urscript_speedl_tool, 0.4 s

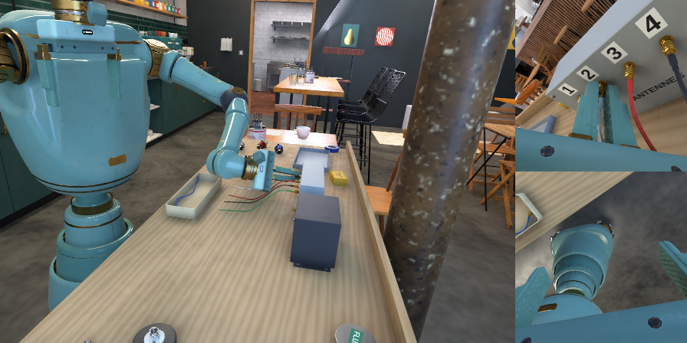R -304 94 598, 0 100 0, -50 0 -87, 110. L 125 334 868, 97 19 16, -9 86 -49, 8. Base. Camera 1255, 2 35 94, 100 -5 0

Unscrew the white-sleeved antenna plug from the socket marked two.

speedl(in_tool([0.000, 0.000, 0.000, 0.00, 0.00, 0.00]), a=5) # right
rq_move(0) # right
speedl(in_tool([0.001, 0.002, 0.001, -0.09, 0.01, -0.24]), a=5) # left
rq_move(244) # left
set_base([0.000, 0.000, 0.000])
